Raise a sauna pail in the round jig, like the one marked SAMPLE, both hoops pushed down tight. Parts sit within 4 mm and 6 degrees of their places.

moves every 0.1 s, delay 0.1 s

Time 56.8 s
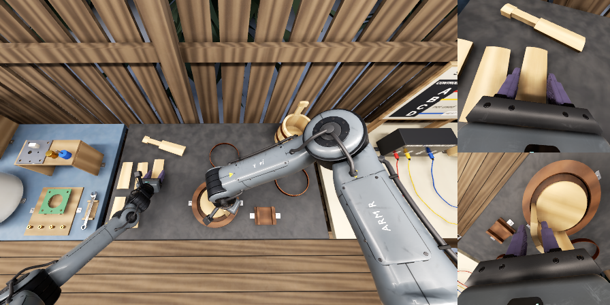C565 R501692275506600496414507550031e551574289 L410723322500562578600500500055e384630215 E500566

R500492500 L500496500500500500490
R500486500 L500492500
R499482500500501500504 L500489500
R497480501498504500500 L501486499501502499500
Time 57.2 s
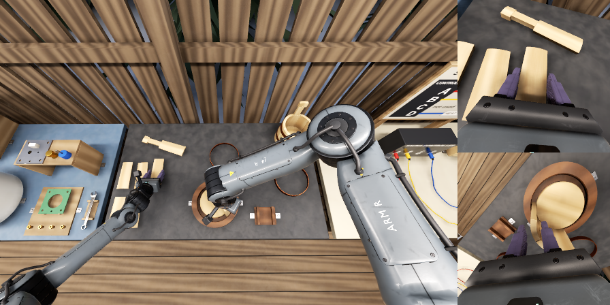C565 R501687275506600496414507550031e552572289 L410720322500563578600500500055e383629215 E500566

R495482501495509500500 L503484497502505498500
R490487503492516501500 L506483494503508497500
R486492503489521501500 L509483492505510497500
R484494503487525502500 L511484489506512496500
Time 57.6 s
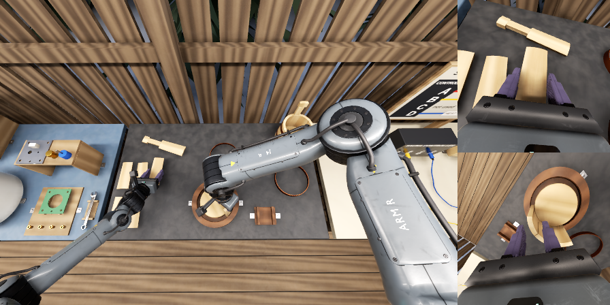C565 R497680276504599486425512565035e555569290 L412713320509560580600497491055e378624213 E500566

R482496504487527502500 L512484488507515495500
R481496505487527502500 L513485486507517495500
R481496505486527502500 L515486484507517494500
R482496505486526502500 L515486484507517494500
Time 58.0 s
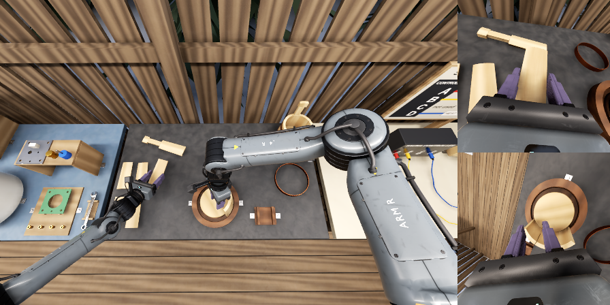C565 R489678278491594467456526586035e559575290 L418706314532550581594492468055e372618210 E500566

R481496505486527502500 L514486484508518494500
R480495506487527502500 L514485484508518494500
R481495507487527502500 L515485483507517494500
R481495507487527502500 L514485484507517494500
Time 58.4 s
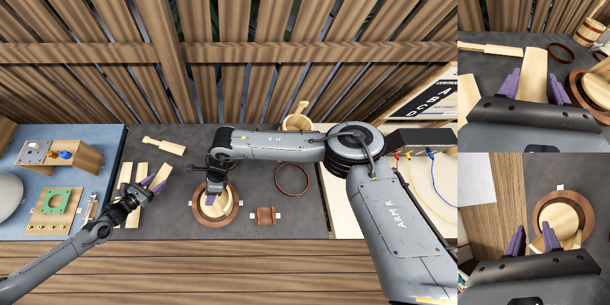C565 R481676280472585456492544589035e564584289 L424700306557537574581489443055e369614210 E500566

R481496507487527502500 L513486483508518494500
R480496508487527502500 L513486483508518494500
R481495508486527502500 L514485482507517494500
R480495509486526502500 L513485482507517495500
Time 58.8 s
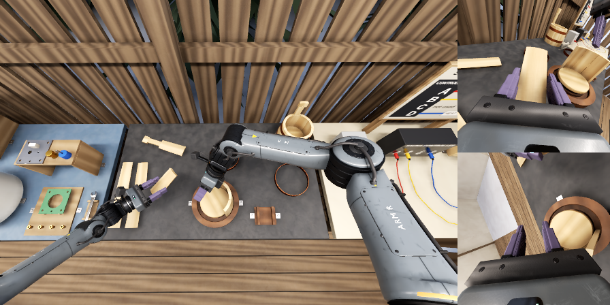C565 R472674284450575455526562574035e570594286 L430693299578523559562490422055e368612211 E500566

R481495509487527502500 L513486482507517495500
R481495510487527502500 L512486483507516494500
R482496510487526502500 L511488484506515495500
R483496509488525502500 L509490487505513496500
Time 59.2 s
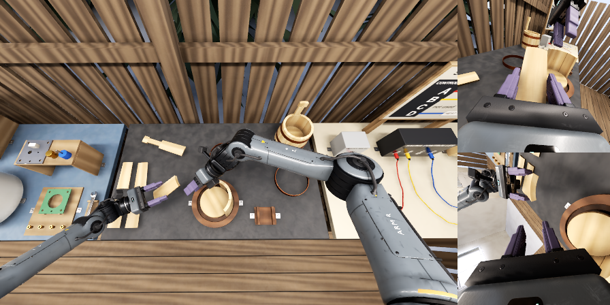C565 R464672288432564465549576544035e575604281 L436687291591511540540495409055e367610215 E500566

R485496508490522502500 L506492490504510497500
R490497506493515501500 L505495493503506498500
R494499504496509501500 L503497496502504498500
R497499502498504501500 L501498498
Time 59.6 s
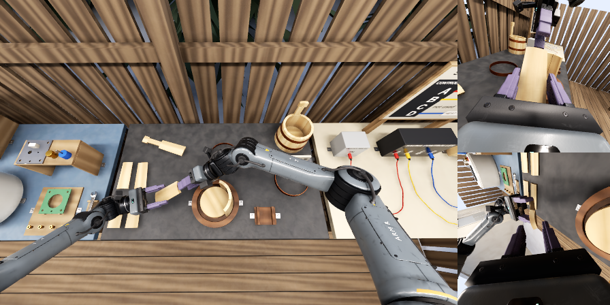C566 R461673291423559477556581518035e581615276 L441687286596505528528499404055e371612218 E500566

R499500500499502500500 L501499499500501500500
hold
hold
hold
R497502499
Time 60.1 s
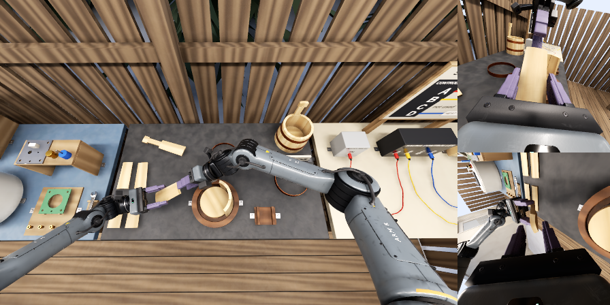C565 R457670291422558479556581515035e578614274 L439683286596505526526500403055e368609219 E500566

R493504498
R488507497500499500500
R486510497
R485510496
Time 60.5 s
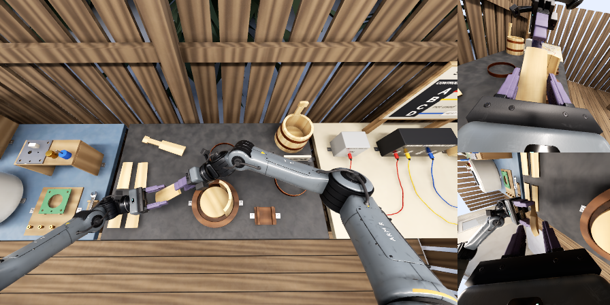C565 R454673291422558478556581515035e575614274 L439683286596504526526500403055e368609219 E500566

R486510496
R491508497
R495504498500500501464
hold
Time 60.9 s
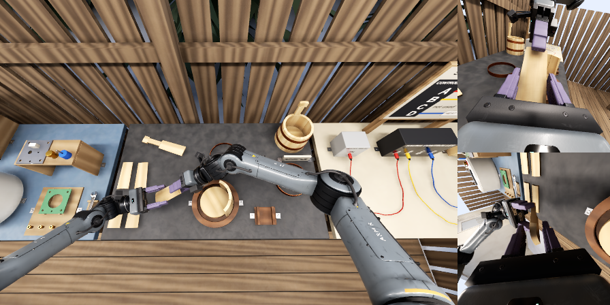C565 R449677289422558478556581515035e569616274 L439683286596505526526500403055e368609219 E500566

R499500500
hold
hold
hold
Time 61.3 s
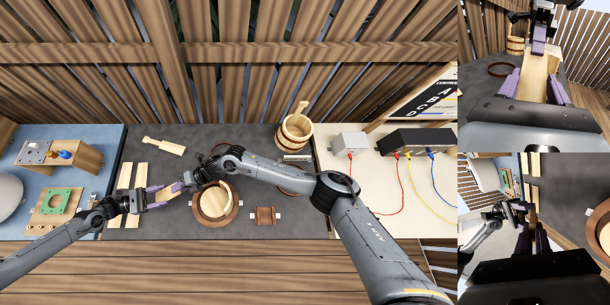C565 R448677289421558478556582515013e569617274 L439683286596505526526500403055e368609219 E500566

L500500500500500500517
hold
R500499500500500500500
hold
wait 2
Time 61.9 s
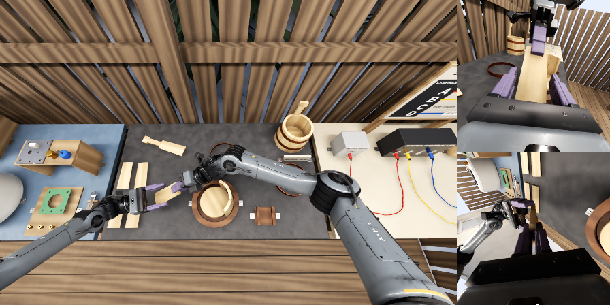C565 R448677289421558478556581515012e569617274 L439683286596505526526500403072e368609219 E500566

hold
R502499501 L497500499
R505497501500499500500 L493500498
R510495499502496499500 L487500498500499500500
R515494496505493497500 L482500498499498500495
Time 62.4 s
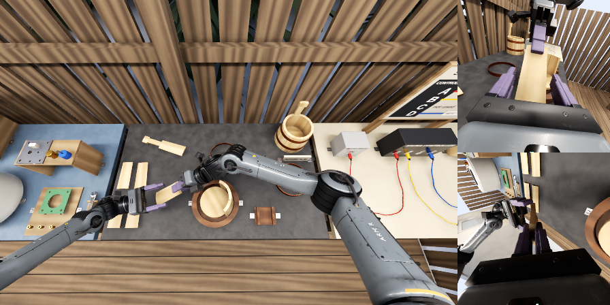C565 R449676289422558478556581516012e570616274 L437683286596505526526500403072e367609219 E500566

R520496489508487494500 L478503500498495502500
R523498484511480492500 L477506504496490503500
R524500480514476490500 L477510510494485504500
R526501478516473489500 L478513515492481506500
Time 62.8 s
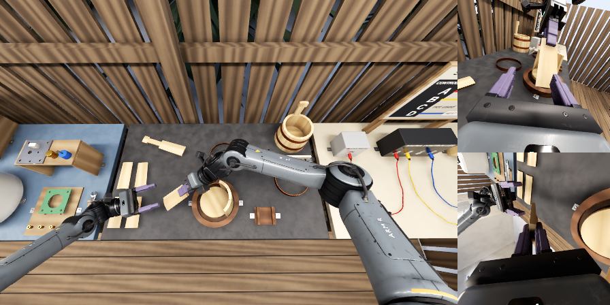C565 R458674285432567471557574537012e573609278 L428685286594508534534497406072e366607215 E500566

R527502477516472489500 L477515518491478507500
R526501478516473489500 L477516519490476507500
R526501479516473488500 L477516518490476507500
R526501480516472488500 L476516518490476507500
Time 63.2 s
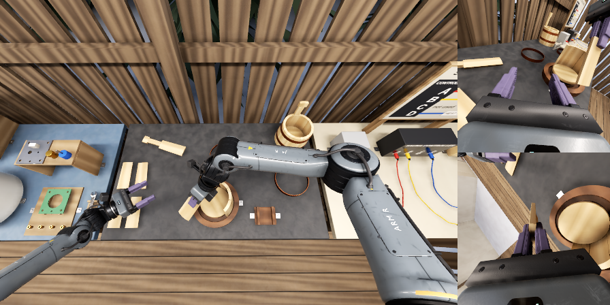C565 R469675275458584467544551574012e569597285 L418691294577523560563490423067e365607208 E500566

R526500480516472489500 L475516518490476507500
R526500481516473489500 L476517517490476507500
R524502483515474490500 L477517516491477507500
R522504488513476491500 L476516515490477507500
